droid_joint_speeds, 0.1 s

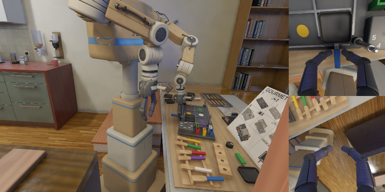R joints 87 44 -110 112 -70 -10 -117, 330 -296 228, 0 0 -100, 7 -100 0, 23, tips 0 -20 146, 0 20 146. L joints 64 0 -121 71 -54 -20 -89, 322 105 57, 8 3 -100, 31 -95 -1, 24, tips 0 20 146, 0 -20 146. Torso joints 751. Base. Camera 611 -760 515, -51 78 -35, 83 55 3

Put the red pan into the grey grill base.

[0.00, 0.00, 0.00, 0.00, 0.00, 0.00, 0.00, 0.82, 0.000, 0.000, 0.000, 0.000, 0.000, 0.000, 0.21, 0.17, 0.13, 0.49, -0.25, -0.09, 0.29, 0.80, 0.000, 0.000, 0.000, 0.000, 0.000, 0.000, 0.000, 0.000, 0.000, 0.00]
